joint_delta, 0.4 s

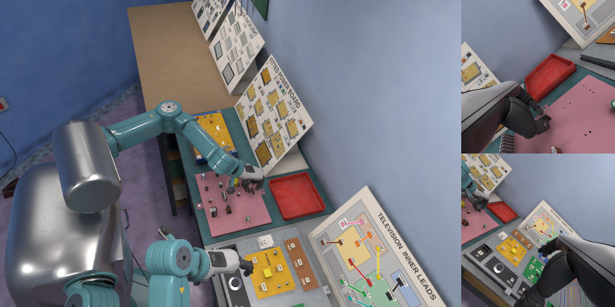R joints 137 65 -73 130 98 -102 65, 404 -252 1120, 0 0 -100, 100 0 0, 96, tips 15 -12 123, 21 106 124, 4 106 125. L joints 98 30 -86 99 46 -80 76, 623 106 888, 8 0 -100, -100 -6 -8, 6, tips 16 -32 124, 16 -62 126, 6 -44 74. Torso joints 195. Base. Camera 318 -536 1916, 20 61 -76, 96 -28 3

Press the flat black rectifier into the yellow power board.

L497500499500496502502497t499498500i500505499m500501500 B500500500
